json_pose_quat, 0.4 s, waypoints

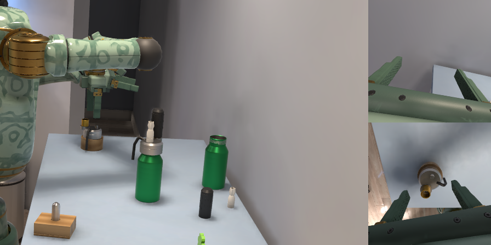R 374 6 986, 1 0 -100, -23 -97 0, 84. L 585 121 1039, 89 -41 -19, -42 -91 -1, 106. Base. Camera -490 -1688 1457, 57 78 -25, 82 -57 9
{"right": {"position": [0.374, 0.006, 0.986], "rotation": [0.000, -0.993, 0.117, -0.003], "gripper": 0.084}, "left": {"position": [0.585, 0.121, 1.039], "rotation": [0.134, 0.752, -0.167, 0.623], "gripper": 0.106}, "base": [0.000, 0.000, 0.000]}

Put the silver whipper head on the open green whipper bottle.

{"right": {"position": [0.374, 0.005, 0.912], "rotation": [0.003, -0.989, 0.145, -0.005]}}
